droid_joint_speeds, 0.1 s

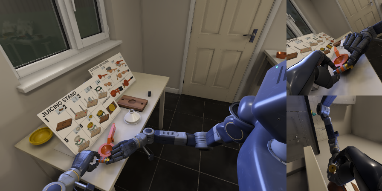R joints 30 30 -62 76 128 -48 -134, 521 84 42, 56 75 -34, -35 59 73, 18, tips 15 24 124, 15 70 126, 6 43 72, -9 40 64, -22 39 58. L joints 52 72 -90 74 136 -46 -67, 573 118 45, 12 -50 -86, -44 75 -50, 4, tips 15 -33 123, 16 -59 125, 7 -45 63, -10 -43 56, -22 -42 51. Torso joints 400. Base. Camera 162 287 671, 49 -66 -57, -81 -58 -3

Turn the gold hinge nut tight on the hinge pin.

[0.22, 0.87, -0.87, 0.66, -1.49, 0.66, 1.01, 0.81, 0.000, 0.000, 0.000, 0.000, 0.000, 0.000, 0.000, 0.000, 0.000, -0.010, -0.002, 0.018, 0.009, -0.001, 0.011, 0.00, -0.05, -0.01, -0.03, -0.01, 0.00, -0.05, 1.00, 0.000, 0.000, 0.000, 0.000, 0.000, 0.000, 0.000, 0.000, 0.000, 0.000, 0.000, 0.000, 0.000, 0.000, 0.000, 0.021, 0.000, 0.000, 0.00]
